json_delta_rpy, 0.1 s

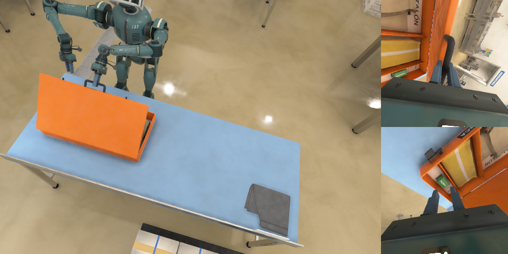R 493 -268 283, 42 12 -90, 32 91 27, 29. L 627 0 410, 82 -1 -58, 58 -1 82, 14. Base. Camera 1405 623 1599, -50 0 -87, -25 96 14

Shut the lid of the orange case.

{"right": {"position": {"x": 1.0, "y": 0.7, "z": 0.9}, "rotation": {"roll": 1.5, "pitch": -1.1, "yaw": -1.3}}, "left": {"position": {"x": -7.0, "y": 0.2, "z": -7.0}, "grip": 0.11}}
